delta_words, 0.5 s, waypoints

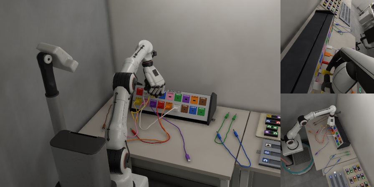R -6 1045 1802, -32 94 12, 72 32 -61, 2, tips 24 50 154, 26 82 157, 9 64 89, -14 61 79, -31 59 72. Base. Camera 1178, -3 50 87, 100 7 0

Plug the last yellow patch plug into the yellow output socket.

R right 3 down 5 away 6 tipright 1 close 2t502515493i503484491m500500500r499500500l501500500 B500500500
